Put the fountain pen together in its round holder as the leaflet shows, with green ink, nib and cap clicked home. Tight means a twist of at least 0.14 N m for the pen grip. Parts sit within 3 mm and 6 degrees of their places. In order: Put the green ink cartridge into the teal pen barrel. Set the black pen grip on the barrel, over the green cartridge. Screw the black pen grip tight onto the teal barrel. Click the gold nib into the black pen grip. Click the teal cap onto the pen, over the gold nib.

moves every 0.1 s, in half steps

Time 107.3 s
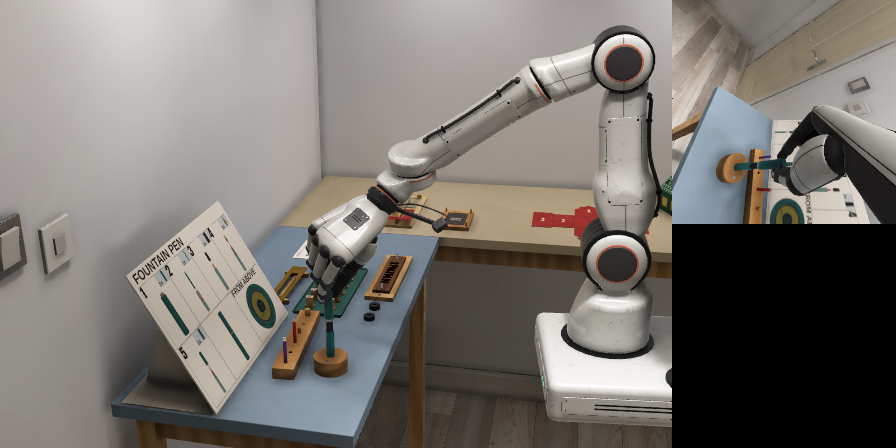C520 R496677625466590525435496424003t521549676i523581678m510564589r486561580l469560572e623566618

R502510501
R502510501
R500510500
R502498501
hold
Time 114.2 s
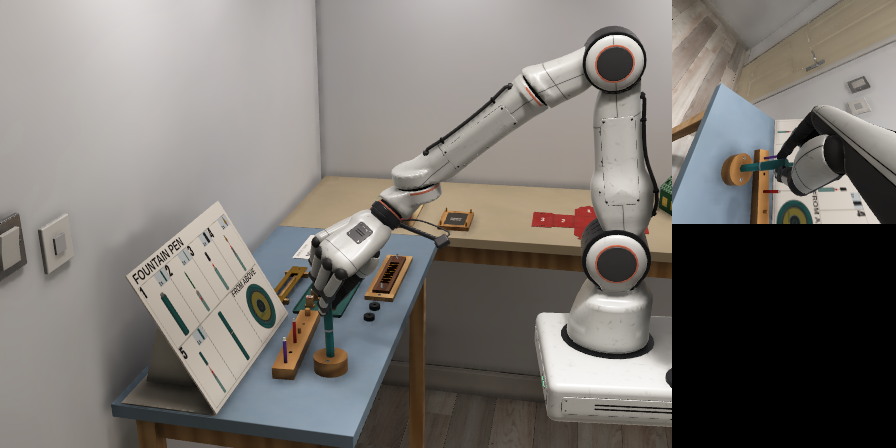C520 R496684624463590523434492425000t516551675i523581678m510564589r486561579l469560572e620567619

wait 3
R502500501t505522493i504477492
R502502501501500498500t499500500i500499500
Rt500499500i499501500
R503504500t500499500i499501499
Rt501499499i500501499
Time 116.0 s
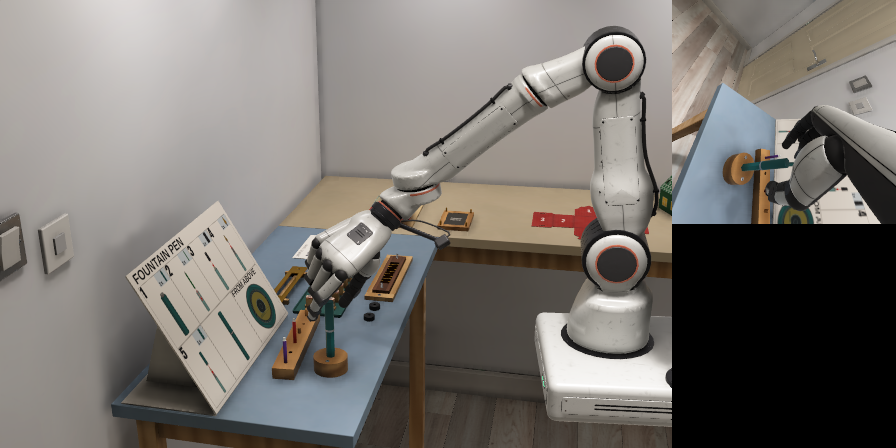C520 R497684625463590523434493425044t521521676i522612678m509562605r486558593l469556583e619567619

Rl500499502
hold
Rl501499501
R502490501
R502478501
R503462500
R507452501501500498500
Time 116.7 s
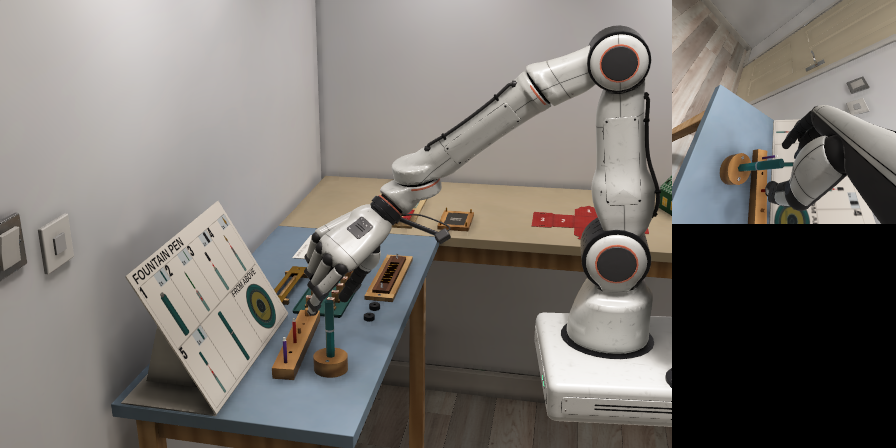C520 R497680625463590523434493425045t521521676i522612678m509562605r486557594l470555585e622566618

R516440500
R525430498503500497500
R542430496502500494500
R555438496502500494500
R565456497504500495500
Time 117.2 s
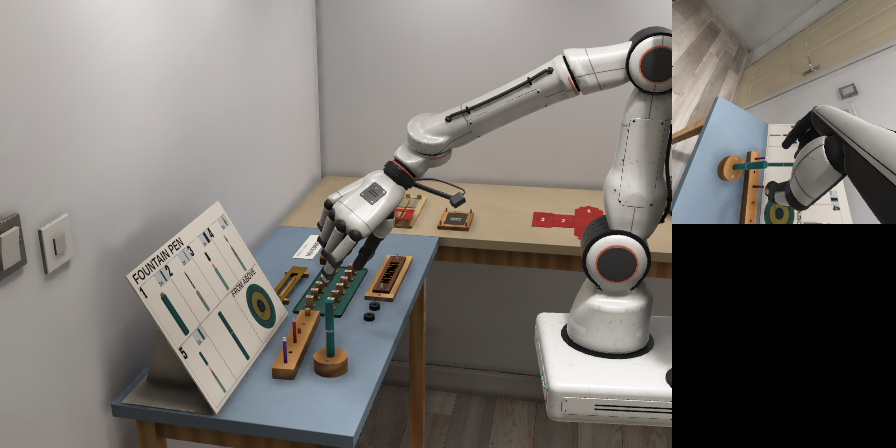C520 R505663624466590525434496425045t521521676i522612678m509562605r486557594l470555585e639567614

R569476495505500494500
R561492496
R544500497502500494500
R526504500
R510502500
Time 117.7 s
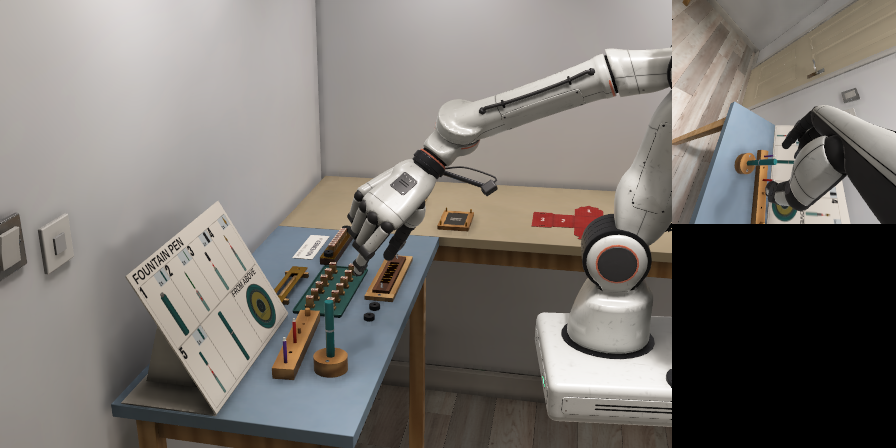C520 R519660623468591528434500425045t521521676i522612678m509562605r486557594l470555585e653570611

hold
hold
hold
hold
hold
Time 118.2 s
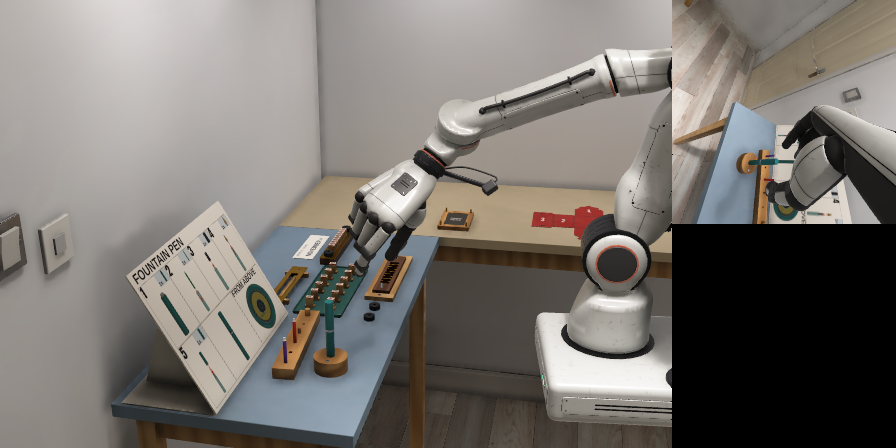C520 R519661623469591528434501425045t521521676i522612678m509562605r486557594l470555585e653570611

hold
hold
hold
hold
hold
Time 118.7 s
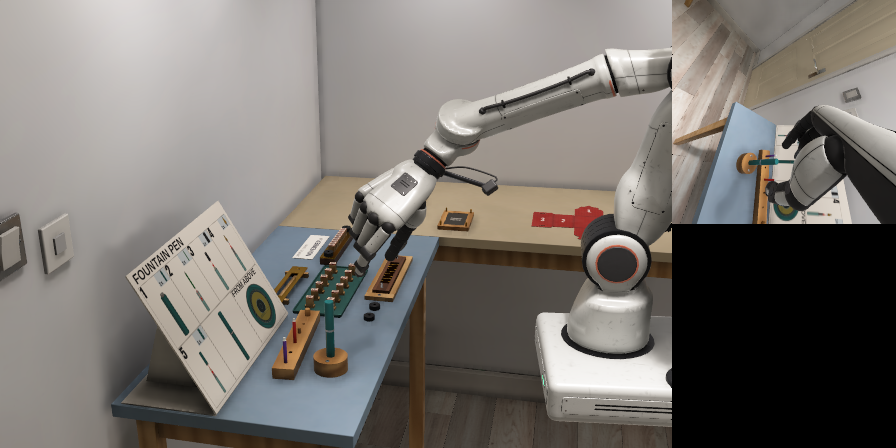C520 R519661623469591528434501425045t521521676i522612678m509562605r486557594l470555585e653570611

done
